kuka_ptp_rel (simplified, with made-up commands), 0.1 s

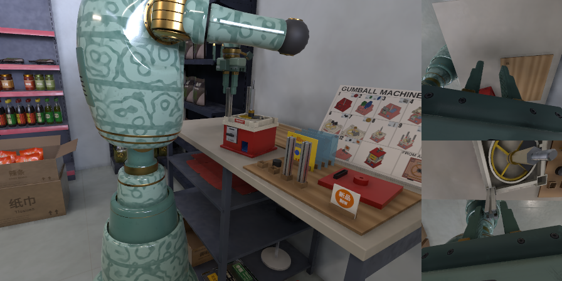R joints 88 26 -81 123 129 -122 124, 339 -64 1054, 0 0 -100, 26 -97 0, 30. L joints 111 52 -88 84 147 -133 -25, 507 339 1186, 0 0 -100, 95 -30 0, 30. Torso joints 378. Base. Camera -174 -877 1143, 45 84 -29, 88 -47 3

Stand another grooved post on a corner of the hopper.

R: PTP_REL {A1 1.34, A2 1.08, A3 1.20, A4 0.88, A5 2.78, A6 -1.10, A7 1.17}
L: PTP_REL {A1 0.26, A2 -0.06, A3 -0.09, A4 0.00, A5 0.23, A6 -0.17, A7 0.19}
SET_torso({t1 -1.1})
